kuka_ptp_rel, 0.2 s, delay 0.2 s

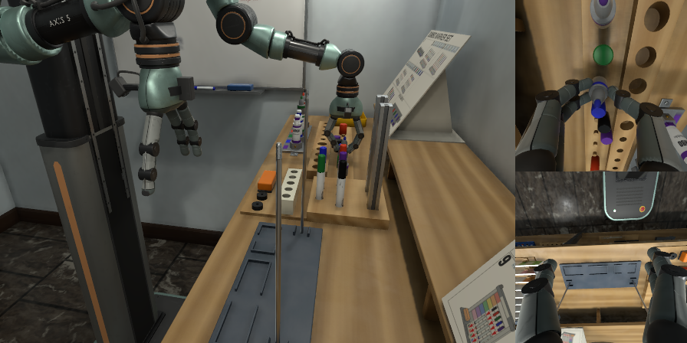R joints -32 2 135 1 -103 -89, 243 -241 997, 0 0 -100, 0 100 0, 126, tips 0 -75 146, 12 74 147, -12 74 147. L joints 20 5 57 5 -77 -3, 512 284 856, 0 -1 -100, -100 0 0, 20, tips 0 17 146, 12 -20 146, -12 -20 147. Torso joints 930. Base. Camera 487 -690 1201, -21 89 -41, 97 22 -2

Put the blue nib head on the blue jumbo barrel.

R: PTP_REL {A1 0.11, A2 0.12, A3 -0.10, A4 0.12, A5 -0.04, A6 0.09}
L: PTP_REL {A1 -4.63, A2 3.84, A3 8.59, A4 3.92, A5 -4.01, A6 22.56}
L: GRIP(4.8)
L: SET_thumb({thumb_x 0.0, thumb_y -2.2, thumb_z -1.0})
L: SET_index({index_x 0.0, index_y 1.1, index_z -0.4})
L: SET_middle({middle_x 0.0, middle_y 1.7, middle_z -0.8})
